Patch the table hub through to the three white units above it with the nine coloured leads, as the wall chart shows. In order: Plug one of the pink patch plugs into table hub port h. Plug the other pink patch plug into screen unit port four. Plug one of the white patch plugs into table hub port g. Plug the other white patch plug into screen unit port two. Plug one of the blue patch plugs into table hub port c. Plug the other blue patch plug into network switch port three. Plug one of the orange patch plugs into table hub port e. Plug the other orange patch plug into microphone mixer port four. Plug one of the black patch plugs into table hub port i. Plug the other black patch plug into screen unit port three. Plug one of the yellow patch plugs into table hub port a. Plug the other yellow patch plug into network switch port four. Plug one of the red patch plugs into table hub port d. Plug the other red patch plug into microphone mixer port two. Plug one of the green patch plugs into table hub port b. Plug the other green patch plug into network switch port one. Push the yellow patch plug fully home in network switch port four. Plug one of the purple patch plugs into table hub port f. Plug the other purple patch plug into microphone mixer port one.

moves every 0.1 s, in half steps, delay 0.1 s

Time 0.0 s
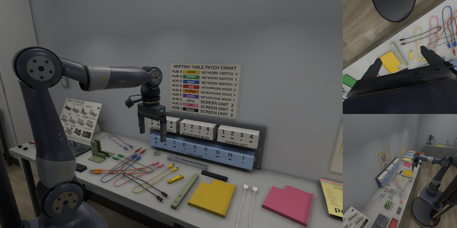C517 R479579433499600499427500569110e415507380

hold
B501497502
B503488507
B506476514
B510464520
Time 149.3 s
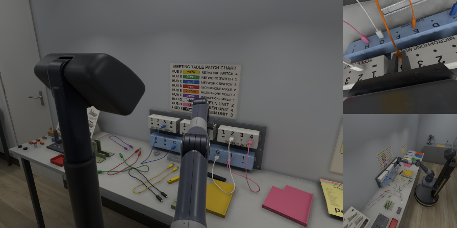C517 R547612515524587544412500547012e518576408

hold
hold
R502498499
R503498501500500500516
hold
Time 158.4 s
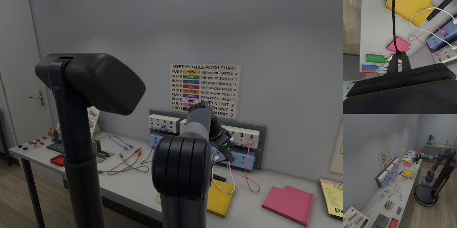C517 R553596420553583516470500595013e503545328

hold
hold
hold
hold
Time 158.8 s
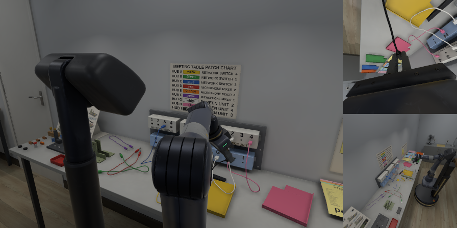C517 R553596420553583516470500595013e503545328

hold
hold
hold
hold
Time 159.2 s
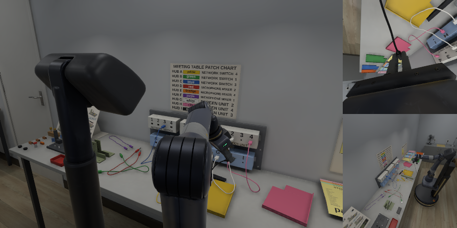C517 R553596420553583516470500595013e503545328

hold
hold
hold
hold
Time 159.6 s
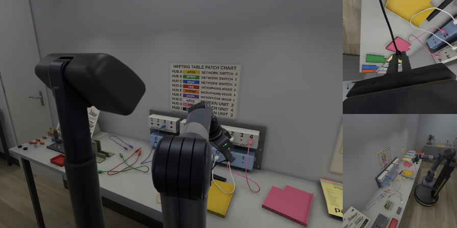C517 R553596420553583516470500595013e503545328

hold
hold
hold
R495468508502492496500
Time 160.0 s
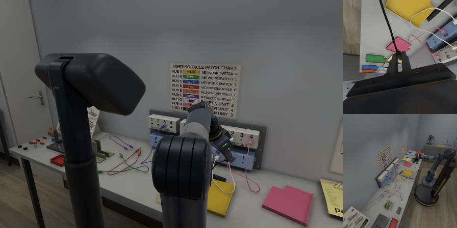C517 R553596420553583516470500595013e503545328

R488434519505484490500
R481404526507476484500
R478386532509470480500
R477378535511468479500
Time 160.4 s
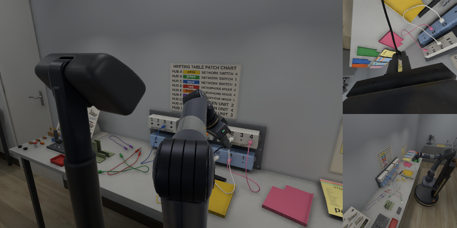C517 R550580425557577527457500590013e503545326

R476378538513466478500
R476380538517466478500
R475382536519466477500
R478392532520468479500
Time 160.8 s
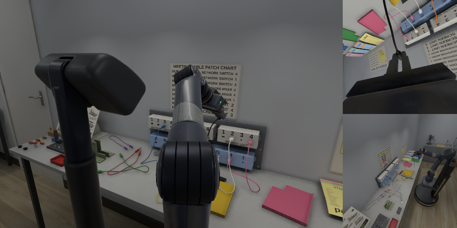C517 R545554433559564550436500577013e504545325

R479404531519470481500
R481408530522472482500
R479410531525470483500
R478406530529468482500
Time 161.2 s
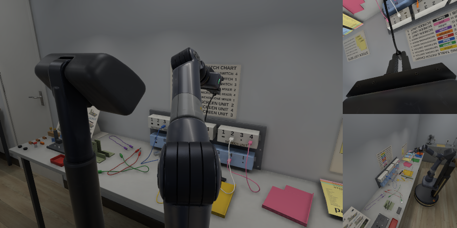C517 R540533440553546571420500560013e505546324

R480406529531468481500
R482406525532470483500
R493406519531474486500
R515418502526482489500
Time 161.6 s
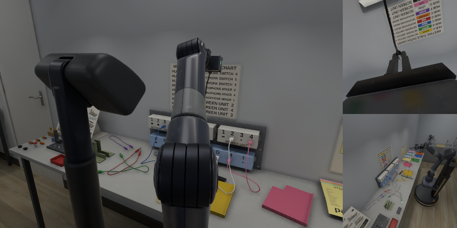C517 R536512446539522589408500540013e504546324

R539436483519492493500
R557458470510504497500
R564476463502512499500
R568486461498516501500
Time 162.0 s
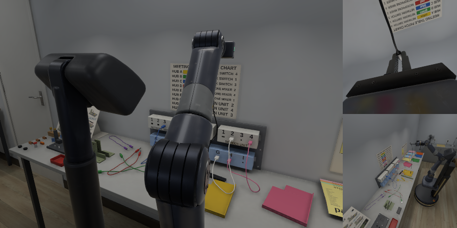C517 R546500441538510592408500538013e500546325

R570490457498518501500
R571492459498518501500
R571494459498518501500
R571500459498518501500
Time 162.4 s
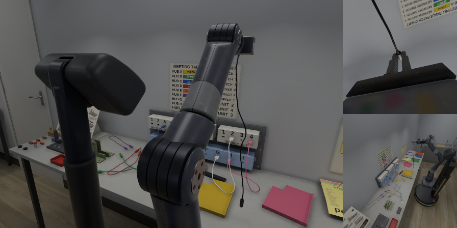C517 R559498433548511587412500548013e498545327

R570506457498518501500
R568514458498518501500
R567522459498518501500
R567526459498516501500
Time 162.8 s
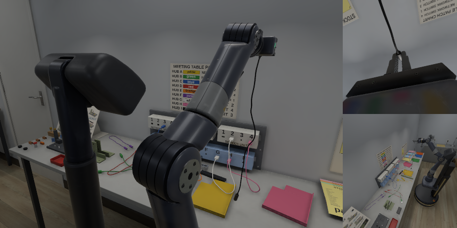C517 R576501423560513579420500560013e495545329

R565526460500516500500
R565526460500516500500
R565528460498516501500
R565530460498516501500
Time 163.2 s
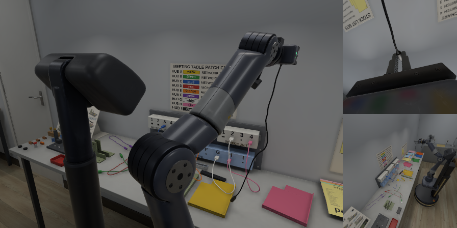C517 R589506415568513573427500568013e494546330

R561534465498516501500
R546554486492510507500
R526574512488504514500
R502594541484496519500
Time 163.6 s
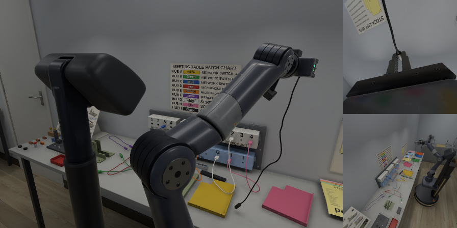C517 R600516410573519566433500574013e494545332

R484606562480488521500
R476612568477484521500
R476614568476484522500
R475612567477486521500
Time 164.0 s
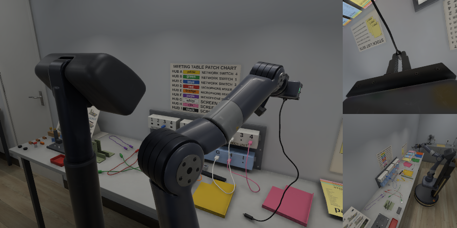C517 R596542425561542567426500568013e499545334

R476612564477486521500
R475612562477486521500
R476614564478488518500
R476612561479488515500
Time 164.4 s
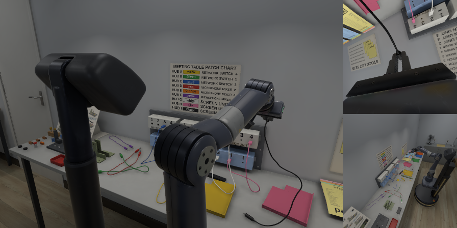C517 R591564438549559564421500561013e505544338

R476612561479488515500
R477610558481488514500
R479610557480490512500
R480612556481490511500
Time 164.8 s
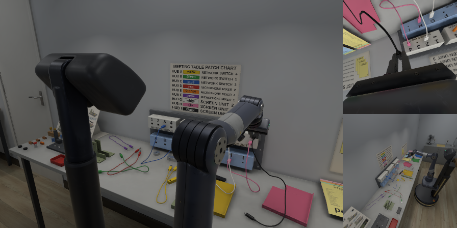C517 R585592453535575556415500553013e515545352

R480610556483490510500
R484608554486492508500
R488606554488494507500
R496600551491494505500
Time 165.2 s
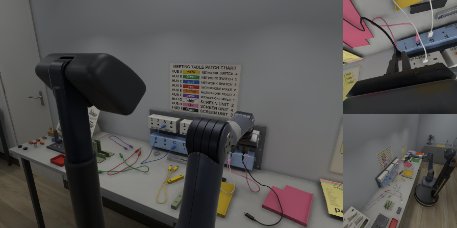C517 R582613464527583549413500548013e521548362

R501596548495496503500
R506592548
R511586549
R518568550
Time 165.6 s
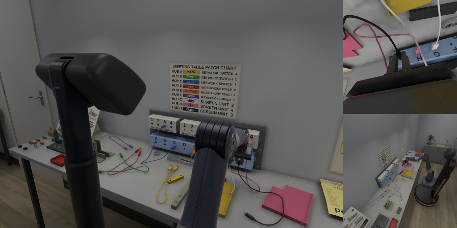C517 R583637476524585547411500546013e529557380

R522544548
R522528543
R519518540
R512508523
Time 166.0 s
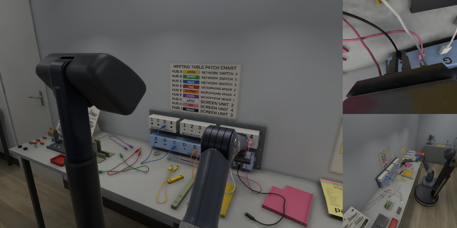C517 R588645486524585547411500546013e534565390

hold
hold
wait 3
R501496497
hold
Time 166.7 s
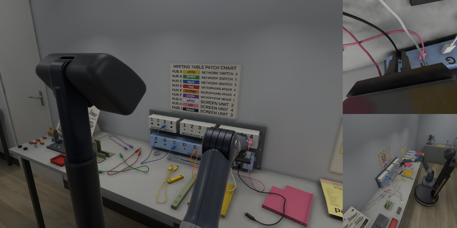C517 R589645487525585547411500546013e535566390

R501496497
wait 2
R499498498
R504496500498500501500
R514492503497502502500
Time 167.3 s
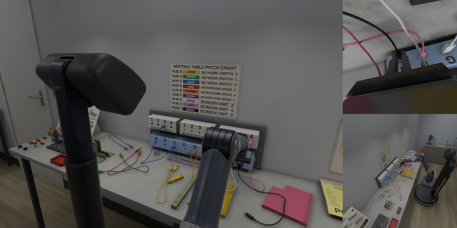C517 R589645487525585547411500546013e535566391

R518494506497502502500
R513498506
R509502506
R506502506
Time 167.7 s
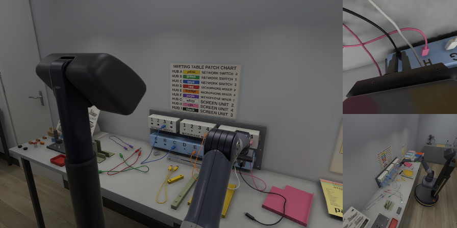C517 R592644489524586545412500547013e537568393

R504502507
R503500505
R503498510
R507498515
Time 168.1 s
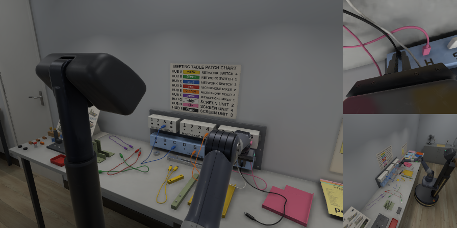C517 R593645490524586545412500547013e537569394

R509498518
R512498523
R513498525
hold
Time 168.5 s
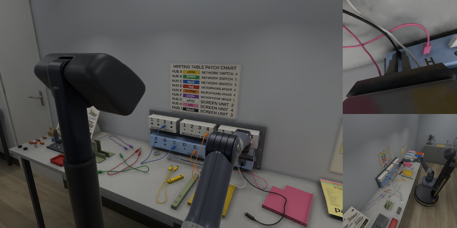C517 R594645492523587544412500547013e539572396

hold
R502498508
R499498498
hold
